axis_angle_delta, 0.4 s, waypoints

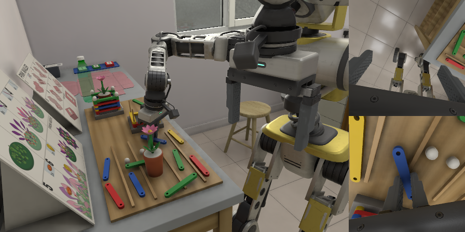R 383 -316 919, 7 -19 -98, 93 36 0, 14. L 447 140 1152, 0 0 -100, 0 -100 0, 110. Base. Camera 770 339 1355, -54 -72 -43, -78 62 -7

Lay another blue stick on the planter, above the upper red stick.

right position: 0.0 -0.1 0.7; rotation: -0.01 0.01 1.00 0.5; gripper: 1.1
base: 0.0 0.0 0.0
